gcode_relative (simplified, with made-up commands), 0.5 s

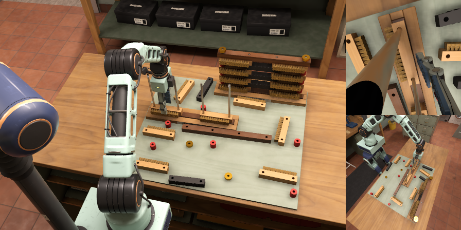R 608 78 912, -1 0 -100, 100 0 -1, 52. Base. Camera -403 -382 2131, 60 26 -76, 27 -96 -11

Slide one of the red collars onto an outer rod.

G91 G1 X-55.3 Y5.2 Z68.0 A-2.4 B0.0 C-4.9 S52.5
